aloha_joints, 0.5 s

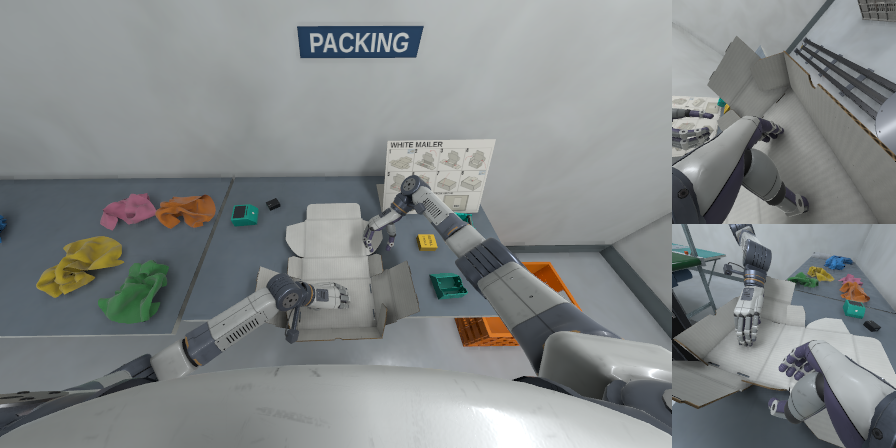R joints 48 17 -43 43 84 -96 -70, 517 -149 903, -49 -2 -87, -3 100 0, 42, tips 15 18 124, 21 74 125, 4 75 125, -12 76 122, -28 78 110. L joints 8 29 -52 103 42 -50 -46, 352 24 815, 18 0 -98, -6 100 -1, 96, tips 16 10 122, 21 -106 124, 4 -106 125, -13 -107 122, -28 -105 102. Torso joints 854. Base. Head 0 53. Camera 122 0 1557, 60 0 -80, 0 -100 0
[0.139, 0.499, -0.908, 1.800, 0.728, -0.870, -0.797, 1.00, 0.016, 0.010, 0.122, 0.021, -0.106, 0.124, 0.004, -0.106, 0.125, -0.013, -0.107, 0.122, -0.028, -0.105, 0.102, 0.835, 0.294, -0.759, 0.744, 1.465, -1.681, -1.221, 0.43, 0.015, 0.018, 0.124, 0.021, 0.074, 0.125, 0.004, 0.075, 0.125, -0.012, 0.076, 0.122, -0.028, 0.078, 0.110, 0.854, 0.000, 0.000, 0.000, -0.002, 0.924]

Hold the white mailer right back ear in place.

[0.137, 0.500, -0.911, 1.777, 0.751, -0.847, -0.818, 1.00, 0.018, 0.008, 0.123, 0.022, -0.106, 0.123, 0.005, -0.105, 0.125, -0.013, -0.107, 0.122, -0.028, -0.105, 0.102, 0.779, 0.270, -0.766, 0.718, 1.444, -1.628, -1.257, 0.27, 0.015, 0.026, 0.124, 0.021, 0.065, 0.125, 0.004, 0.065, 0.125, -0.012, 0.065, 0.122, -0.028, 0.071, 0.110, 0.853, 0.000, 0.000, 0.000, -0.005, 0.924]
